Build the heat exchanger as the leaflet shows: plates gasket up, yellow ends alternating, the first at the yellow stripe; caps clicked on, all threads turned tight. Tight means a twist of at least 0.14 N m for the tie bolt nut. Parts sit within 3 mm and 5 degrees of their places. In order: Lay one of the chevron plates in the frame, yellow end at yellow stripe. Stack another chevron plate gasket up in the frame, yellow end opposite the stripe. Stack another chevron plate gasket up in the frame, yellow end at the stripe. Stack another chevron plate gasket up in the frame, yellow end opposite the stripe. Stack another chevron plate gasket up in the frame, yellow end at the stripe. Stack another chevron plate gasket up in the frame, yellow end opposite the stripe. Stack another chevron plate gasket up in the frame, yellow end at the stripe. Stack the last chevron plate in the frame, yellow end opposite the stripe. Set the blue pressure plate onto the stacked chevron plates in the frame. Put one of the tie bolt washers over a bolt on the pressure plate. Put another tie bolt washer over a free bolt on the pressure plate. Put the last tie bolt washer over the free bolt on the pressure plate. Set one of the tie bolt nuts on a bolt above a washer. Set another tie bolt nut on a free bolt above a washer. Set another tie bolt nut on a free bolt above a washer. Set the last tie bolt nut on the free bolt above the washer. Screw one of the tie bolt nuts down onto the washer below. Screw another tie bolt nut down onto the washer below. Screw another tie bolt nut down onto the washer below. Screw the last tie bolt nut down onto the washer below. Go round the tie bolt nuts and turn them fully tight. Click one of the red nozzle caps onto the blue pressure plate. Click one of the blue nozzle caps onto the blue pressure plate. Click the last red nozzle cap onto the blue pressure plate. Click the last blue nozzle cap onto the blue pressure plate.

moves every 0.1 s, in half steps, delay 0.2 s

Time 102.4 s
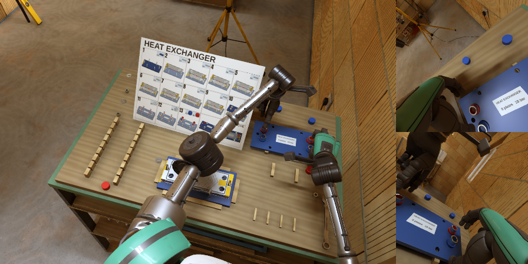C554 R605706385515590541535456583064t515507624i523586625m506586625r490540566l478539559e591686260 L570707413485592464482462409064t515493624i524414625m507414625r490460566l479461560e509671354

R502534498500500502500e507494497 L506532501
R500534500e503500497 L502536500
R498528500t500503500i500497500m500497500e502502498 L500532500t500496500i500503500m499503500
R500520500t500506500i500495500m500495500e502500498 L500522500t500494500i500509500m499508500
R500510498i500494500e502494498 L500512498i500505500m500510500
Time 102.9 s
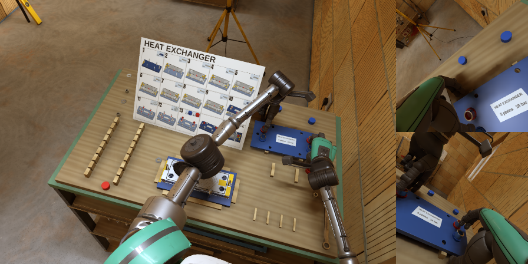C554 R605714385514590541535457583064t515507624i523586625m506586625r490540566l478539559e593685260 L572715413484592465482462409064t515493624i524414625m507414625r490460566l479461560e510674353

R502510498t500505500i500495500m500495500e502494498 Lt501500500i500505500m500505500
R502510500t500505500i501500500m500495500e502494500 L498504498t501500500i500501500m501500500
R502510502t500504500i500501500m500495500e502494500 L498504498500500502500t501486499i499507500m500506499r500500499l500500499
R502510502t500504500i500501500m500501500e502494500 Lt502471495i499514498m499513497r500500497l501500497
R502510502t500504500e502496500 L502504500t503462490i498518497m499518495
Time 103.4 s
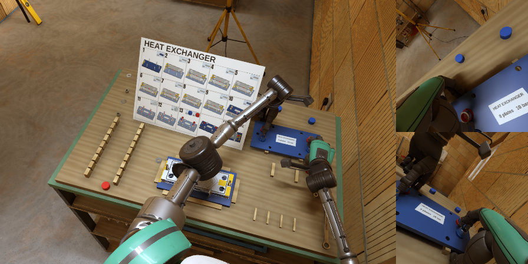C554 R605715385514590541535457583052t515514624i524581625m506580626r490540566l478539559e593683260 L571717412485592465482463409053t515489624i524421625m507421625r490460566l479461560e509675353

Re500496500 Lt502467491r500500497l501499497
Rt500504501 Lt502469492i499517497m500517495r500500497l501499497
Lt502476495i499515498m500514496
Rt500505500i499496500m500496499 L500502500t501482496i500512498m500511497r500500497l500500498
Rt501520496i499488499m500489498r500500498l501500498 Lt500487498i499509499m499508498l500500498
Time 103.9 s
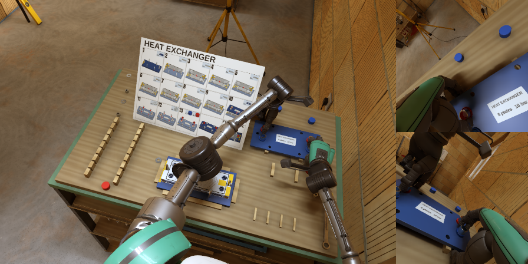C554 R605716385514590541535457583050t515517624i524583625m506581625r490540566l478539559e594681260 L571717412484592465482462409043t515482624i523424625m506424625r490460562l479460556e509675353

Rt503533490i498481498m500483496r500500497 Lt500491499i500507500m499506499r500499497l500500498
Rt503536488i498481497m500483495l501500497 Lt500493500i500505500m500505499l500499498
Rt503537487i498479496m500482495r500500497 Lt500493500
Rm500482495r500500497l501500498 Lt500493500i500504500m500504499r499499499l500499499
Ri498479496r500500497l500500498 Lt500493499r499498499
